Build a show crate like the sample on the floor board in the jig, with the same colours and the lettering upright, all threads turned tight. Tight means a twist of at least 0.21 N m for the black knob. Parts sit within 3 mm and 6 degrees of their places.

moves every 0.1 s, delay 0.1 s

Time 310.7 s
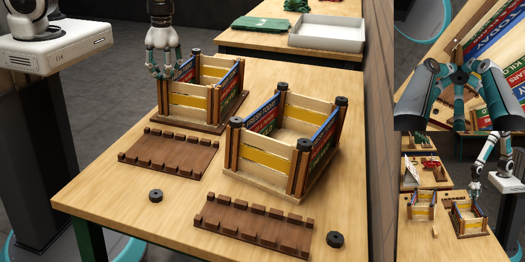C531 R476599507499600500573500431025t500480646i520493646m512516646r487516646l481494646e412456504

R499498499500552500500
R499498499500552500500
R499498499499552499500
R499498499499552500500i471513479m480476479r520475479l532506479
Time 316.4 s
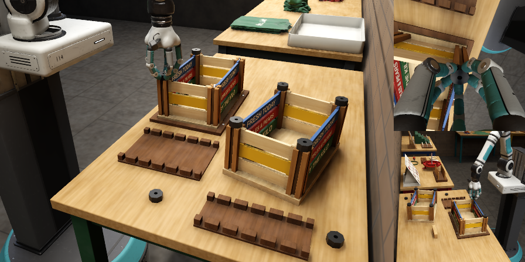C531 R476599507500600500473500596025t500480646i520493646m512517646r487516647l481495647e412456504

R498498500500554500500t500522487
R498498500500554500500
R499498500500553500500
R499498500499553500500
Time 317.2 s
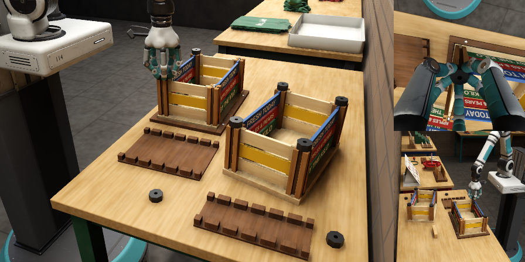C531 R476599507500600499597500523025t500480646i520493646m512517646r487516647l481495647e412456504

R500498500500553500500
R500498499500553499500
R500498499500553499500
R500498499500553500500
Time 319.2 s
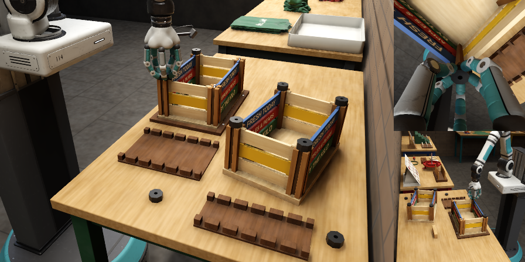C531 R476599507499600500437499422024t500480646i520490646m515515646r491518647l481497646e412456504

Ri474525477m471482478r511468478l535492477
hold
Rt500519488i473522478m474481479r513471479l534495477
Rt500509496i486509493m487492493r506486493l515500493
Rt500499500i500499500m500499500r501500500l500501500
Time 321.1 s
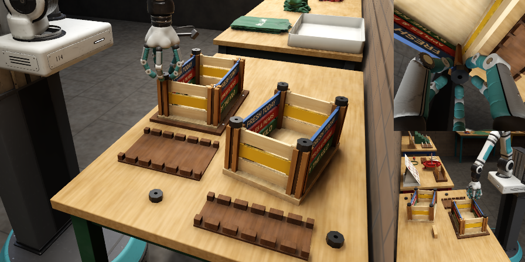C531 R476598507499600500432499427046t500469646i530490646m518525647r482525646l470491646e411456504

R499481490500496499500
R499482479500492500500
R499487465500489500500
R500494453500487500500
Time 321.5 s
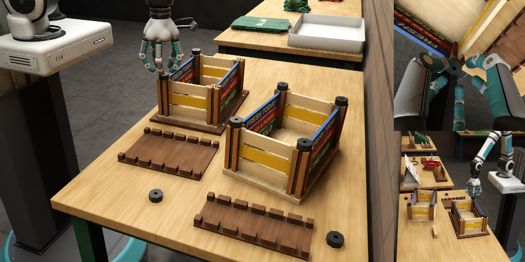C531 R476590500500600500438500421046t500469646i530490646m518525647r482525646l470490646e405455502

R500498448500486500500
R500499447499486500500
R500499448499486500500
R499499448499486500500
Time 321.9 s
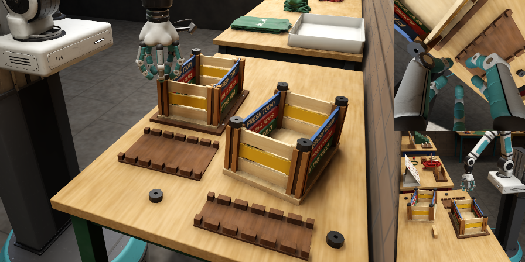C531 R477589478500600500456500410046t500469646i530490646m518525647r482525646l471491646e407455497

R500499447499486500500
R500500447499486500500
R500500447499485500500
R499500448499485500500
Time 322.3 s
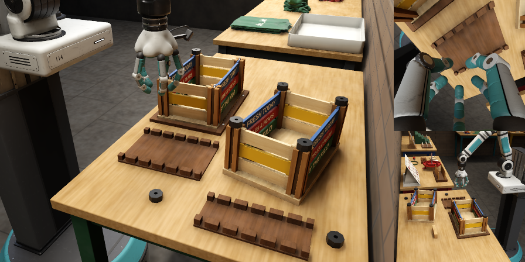C531 R477589452500600500479500402046t500469646i530490646m518525647r482525646l471490646e412458489

R499501448500486500500
R500503449500486500500
R500508450499486500500
R499514451499486500500
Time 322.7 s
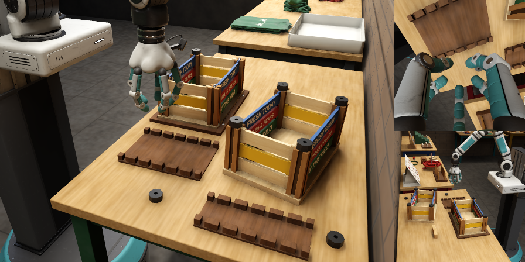C531 R478591432500600501498501400046t500469646i530490646m518525647r482525646l471490646e418462478

R499522455499486500500
R500530460499486499500
R500537467499486499500
R499542475499486500500
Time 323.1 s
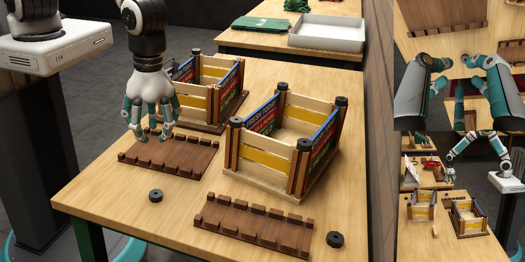C531 R478604412500600500522500402046t500469646i530490646m518525647r482525646l471491646e425472464

R499545484499486500500
R500542492499488500500
R499531497500492500500
R499519499500495499500
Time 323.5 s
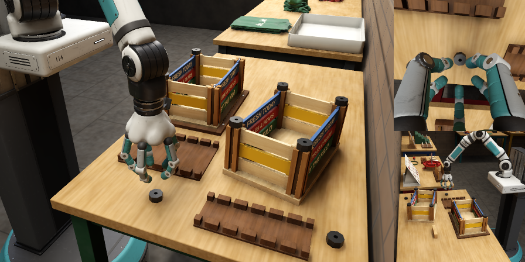C531 R478621407499600500538500407046t500469646i530490646m518525647r482525646l471491646e432482455

R499508501
R499502501
hold
hold
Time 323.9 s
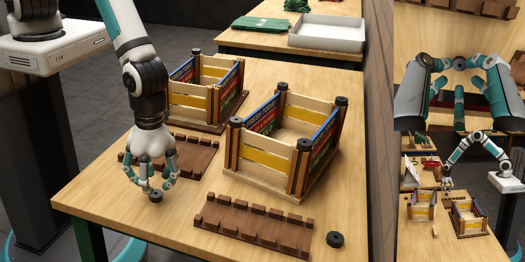C531 R478624407500600500540500408046t500469646i530490646m518525647r482525646l471491646e433483454

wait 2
R500498502
hold
R499499501
hold
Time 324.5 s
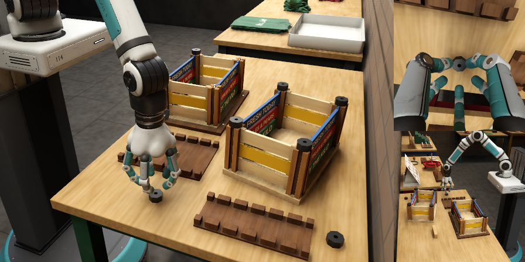C531 R478624407500600500540500408046t500469646i530490646m518525647r482525646l471491646e433483454

hold
R499507500
R499514501
R499518501
R500518500t500501500i499501500m499498500r501499500l501500500
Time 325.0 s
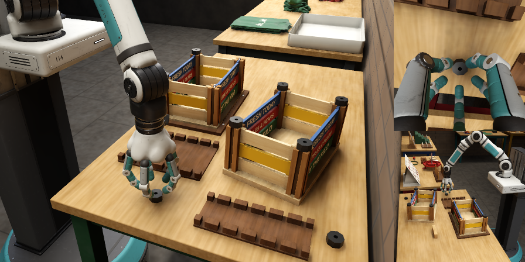C531 R478630407500600500540500408046t500469646i530490646m518525647r482525646l471491646e435486452

R500515500t500505500i495502500m497496500r503496500l504501500
R499510500t500508500i492503500r505494500l508502500
R499505500t500505500i495501500m497496500r503497500l504501500
Rt500505500i495501500m497496500r503496500l504502500
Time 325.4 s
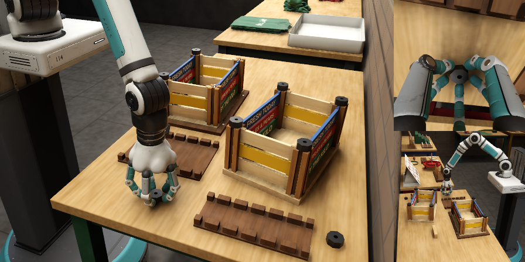C531 R478635407500600500540500408034t500476646i524492647m515521647r485521646l476492646e436490451

Rt500504500i496501500m497496500r503496500l504502500
Rt500505498i493502497m496494497r504494497l507502497
R499497501t500510495i485505492m491488492r509488493l515505493
R499489501500497500500m491487491
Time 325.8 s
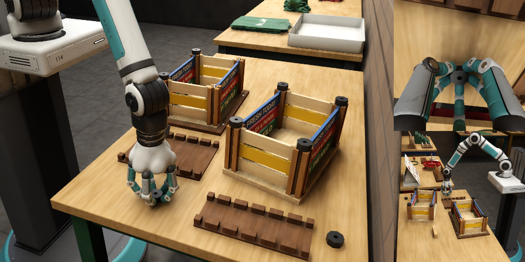C531 R478634407500600500541500409027t500479646i520493646m513518646r488517645l480493645e436490451

R500478502500493500500i488504494m493490494r506491495l511504495
R501463504500489500500m493490494
R503451508500485500500r506491495l511504494
R505448514500483500500i488504494m493489494
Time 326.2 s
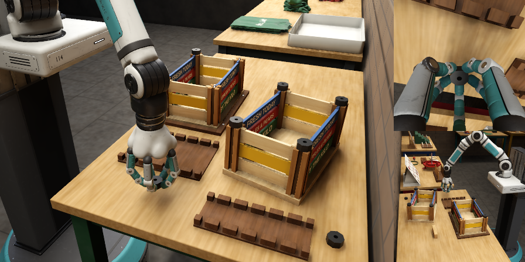C531 R479617409501600500557500418027t500479646i520493645m513518646r488517645l480493646e432480457

R509450520500483500500t500510495i487504493m492488493r508490494l513505493
R513455529500483501500
R515462536500483501500
R518471542500483500500l512505493
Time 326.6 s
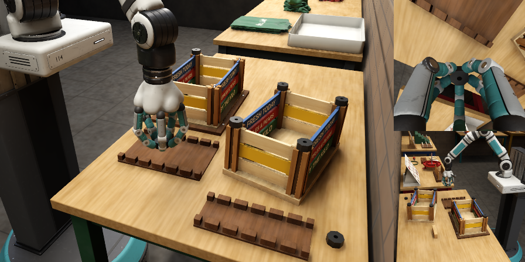C531 R485599423500600499576500435027t500479646i520493645m513518646r488517645l480493645e426469470

R520479546501482500500
R522488549501482500500
R522494550501483500500
R522497550500483500500
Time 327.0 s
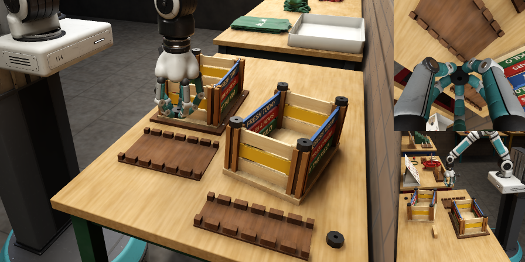C531 R494594442500600500589500455027t500479646i520493645m513518646r488517645l480493645e427465480

R522499550500483500500
R522500550501483500500
R522499549501483500500
R522499549501483500500
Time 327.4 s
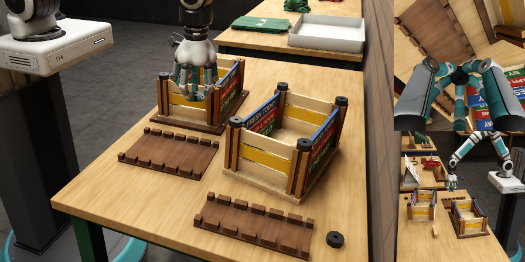C531 R504594464499600499598501480027t500479646i520493645m513518646r488517645l480493645e430465489

R521499550501483500500
R520499548501483499500
R519499544501485499500
R514499532500490500500
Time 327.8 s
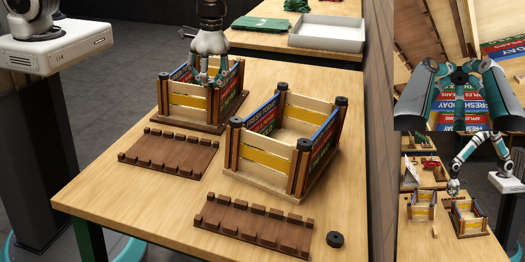C531 R514594487499600499600501507027t500479646i520493645m513518646r488517645l480493645e435467496

R508499520500491500500
R503499509501479499500
R500499502501465500500
R499499499501459500500
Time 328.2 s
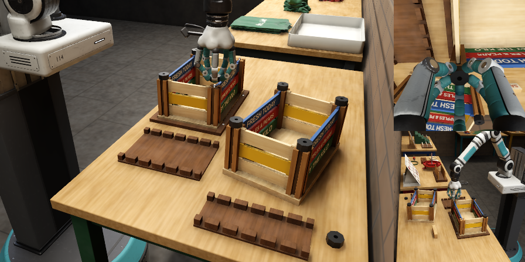C531 R516594491499600499593501537027t500479646i520493645m513518646r488517645l480493645e437468499

R499499499501458500500
R498499499500457500500
R498499499500457500500m492487493l512505494
R499499499500458500500
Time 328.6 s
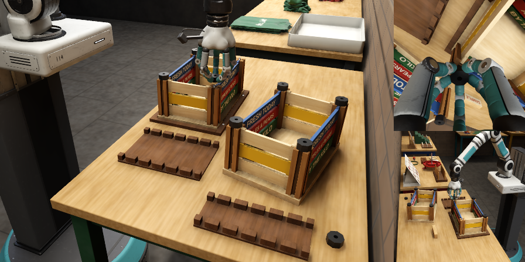C531 R516594491499600500552501585027t500479646i520493645m513518646r488517645l480494645e437468498

R499499499500461500500
R499499500500475500500
hold
hold
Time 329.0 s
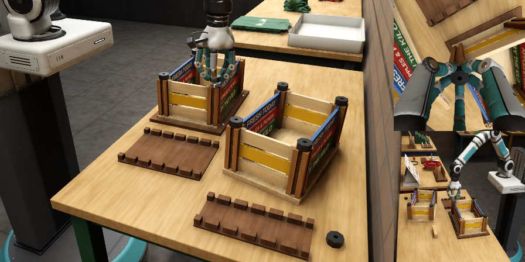C531 R516594491499600499517501599027t500479646i520493645m513518646r488517645l480494645e437468499

R498499499
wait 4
R499499500500499500500
hold
R498502499
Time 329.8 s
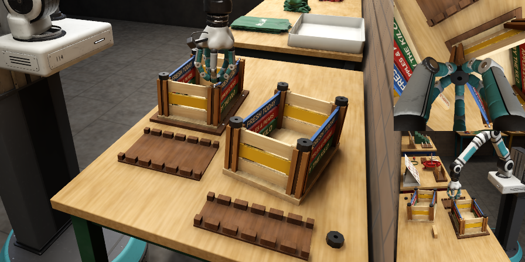C531 R516594491499600499516501599027t500479646i520493645m513518646r488517645l480494645e437468499

R498505497r506490494l511505494
R498506497
R499505499
R499503500
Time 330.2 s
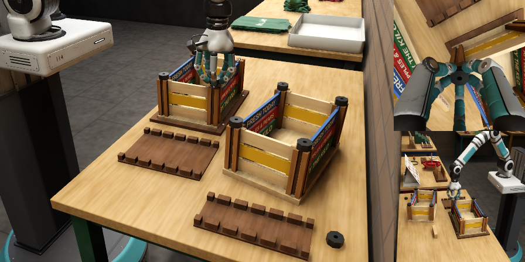C531 R516597490499600499516501599027t500479646i520493645m513518646r488517645l480494645e438469498

R499502500
R498501499
hold
hold
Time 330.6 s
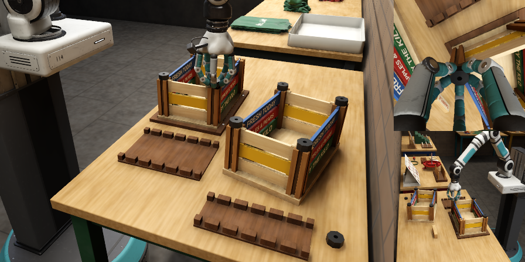C531 R516598491499600499516501599027t500479646i520493645m513518646r488517645l480494645e438469498

R498500500500523500500
R498500500500545499500
R498500500500552499500
R498500500500553500500
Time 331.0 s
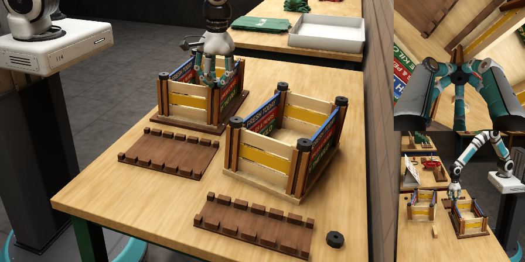C531 R516598491500600499564501577027t500479646i520493645m513518646r488517645l480494645e438469498

R498500500500553500500
R498500500500553500500
R498500500500553500500t500511494m492487492l512505493
R498500500500554500500
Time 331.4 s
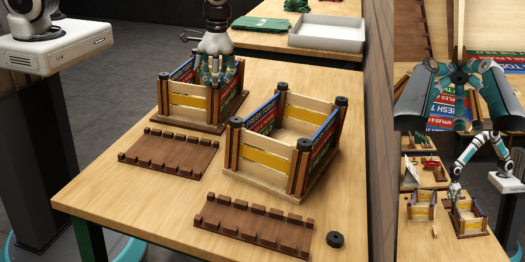C531 R515598491499600500600501508027t500479646i520493645m513518646r488517645l480494645e438469498

R499500500500554499500
R499500500499553499500r507489493l513505493
R499500501500553500500i486505493m491486491r507488493
R499500500500553500500t501511494l514505493
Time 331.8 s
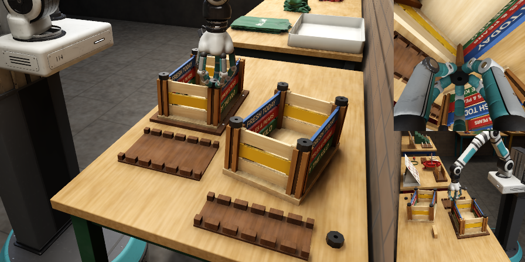C531 R515598491499600499574500433027t500480645i520494645m513518646r488518645l480494645e438469498

R499500500500553500500r508487493
R499500500500553499500
R499500500500553499500
R499499500500553500500
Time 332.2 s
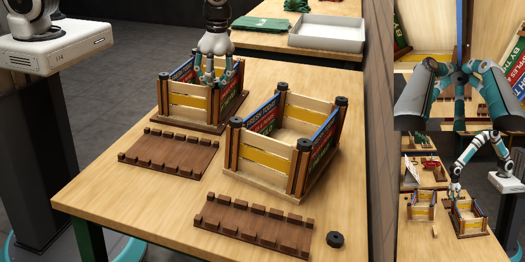C531 R515598491500600500504500400027t500480645i520494645m514518646r488517645l480494645e438469498

R500500500500553500500
R499500500499554500500
R499500500499554499500
R499500499500553499500
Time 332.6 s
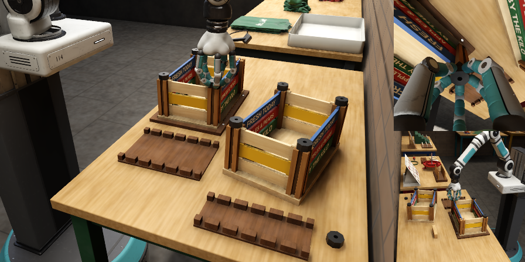C531 R516598491499600499430499429027t500480645i520494645m514518646r488518645l480494645e438469498

R499500499500553499500
R499500499500549500500
R499500499500531500500
hold
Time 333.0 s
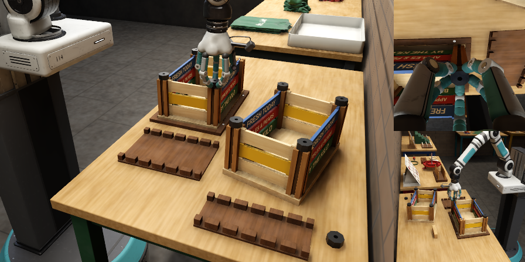C531 R516598491499600500401499486027t500480645i520494645m514518646r488517645l480494645e439469498

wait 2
Rt500506498i493502497m495493496r504493497l507502497
Rt500499500i499500500m500499500r500499500l501500500
Ri501500500m500501500r500501500l499500500
Rr500501500
Rt500500499i501500499m500501499r499501499l499500499
Rt500499500m501501500
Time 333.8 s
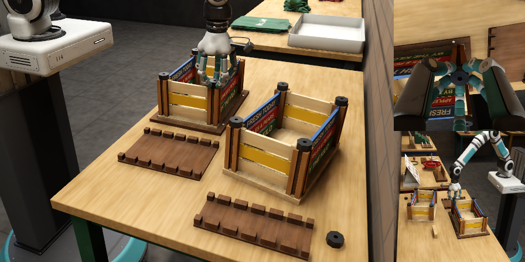C531 R516598491499600500401499488031t500478645i522493646m515520646r487519646l478494645e439469498

Rt500496500i504499500m503503500r497503500l496499500
R499499500500500500500t500495500
Rt500497500i503499500m502502500r498502500
Rt500498500i502499500r498502500l497499500
R499499499500488500500t500498501i502499501r499501501l498499501
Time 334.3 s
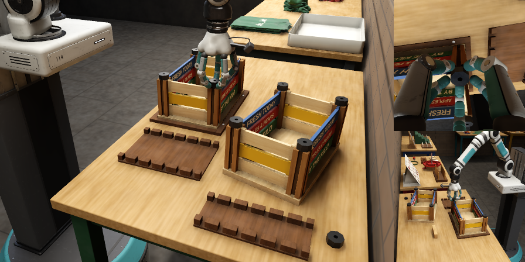C531 R516598491499600500401499488038t500473645i525492645m517522646r485522646l475493645e439470498

R498499499500467500500i502499501m500501500r498501501l498499501
R498499499500453500500r499501501
R499498500501449500500
R499498500501449500500
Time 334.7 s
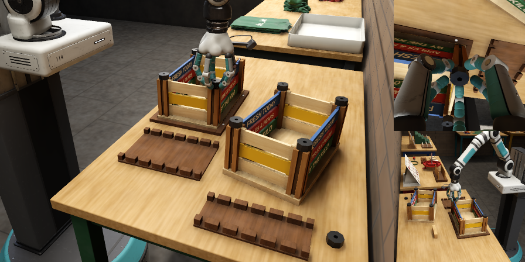C531 R516598491499600499420499440041t500472646i527491646m517523646r483523646l473492646e439469498

R498499499500449500500
R498499499500448500500
R499499499501448500500
R499499499501448500500
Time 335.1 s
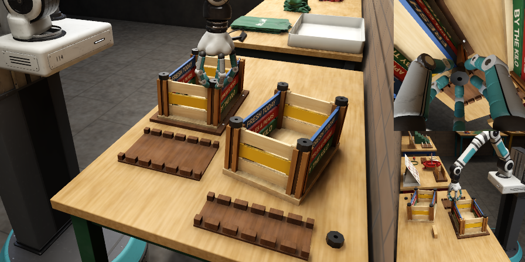C531 R516598491500600500495500400041t500472646i527491646m517523646r483523647l473492646e438469498

R499499499500448500500
R498499500500449500500
R498499500500449500500
R499498500500448500500
